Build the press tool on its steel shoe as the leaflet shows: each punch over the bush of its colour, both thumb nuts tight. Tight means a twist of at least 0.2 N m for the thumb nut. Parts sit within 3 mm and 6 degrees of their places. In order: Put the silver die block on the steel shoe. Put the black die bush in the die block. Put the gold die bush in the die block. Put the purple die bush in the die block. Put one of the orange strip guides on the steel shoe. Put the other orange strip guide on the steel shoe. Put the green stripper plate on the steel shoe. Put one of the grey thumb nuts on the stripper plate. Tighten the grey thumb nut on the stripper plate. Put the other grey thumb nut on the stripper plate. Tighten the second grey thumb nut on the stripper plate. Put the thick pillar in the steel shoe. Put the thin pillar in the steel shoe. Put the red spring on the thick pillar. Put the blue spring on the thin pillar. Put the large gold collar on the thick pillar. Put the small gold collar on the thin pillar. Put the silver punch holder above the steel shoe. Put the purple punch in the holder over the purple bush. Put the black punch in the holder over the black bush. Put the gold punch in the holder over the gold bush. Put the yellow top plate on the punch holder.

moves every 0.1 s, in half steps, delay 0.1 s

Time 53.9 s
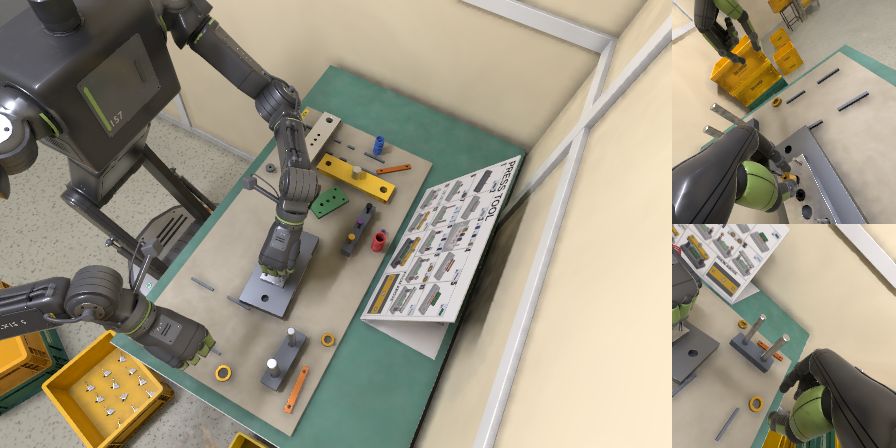C562 R453699293500600500593500464015t515526625i515567625m506543574r490541566l479539560e355655286 L484723342500600500534500594001t515464624i516440626m506456567r490458559l479460554e480692435

L500498504
hold
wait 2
L498500501
L498504501
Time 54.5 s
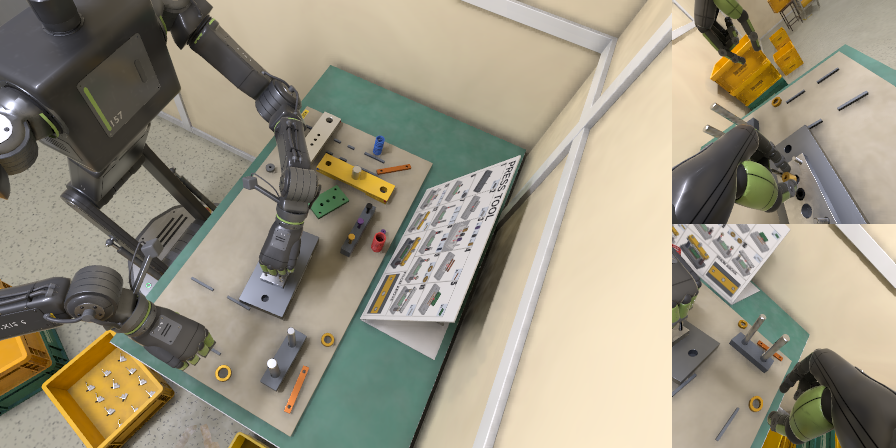C562 R453699293500600500593500464015t515526625i515567625m506543574r490541566l479539560e355655286 L484723342500600500534500594001t515464624i516440626m506457567r490458560l479460554e480692435

L498506501
L498504501
L498502501
hold
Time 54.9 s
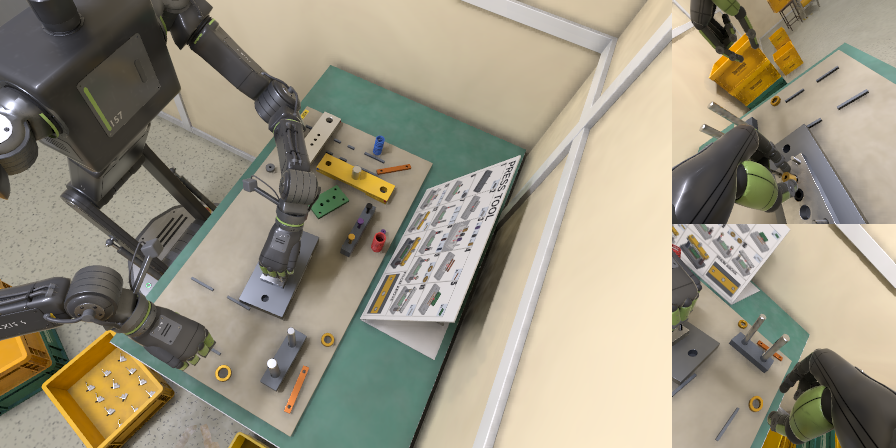C562 R453699293500600500593500464015t515526625i515567625m506543574r490541566l479539560e355655286 L484725342500600500534500594001t515464624i516440626m506457567r490458560l479460554e479692435

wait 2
L499498503
L501500502
L501504502
L499504503
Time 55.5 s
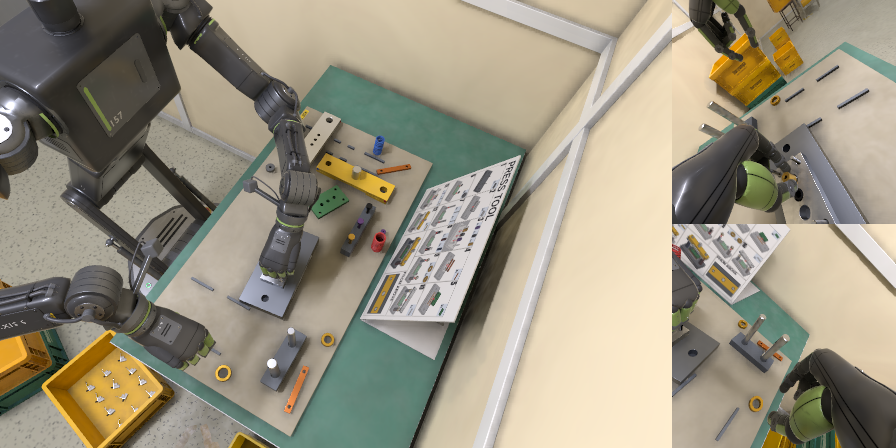C562 R453699293500600500593500464015t515526625i515567625m506543574r490541566l479539560e355655286 L484725341500600500534500594001t515464624i516440626m506457567r490458560l479460554e479692435

L499504503
L499504503
hold
hold
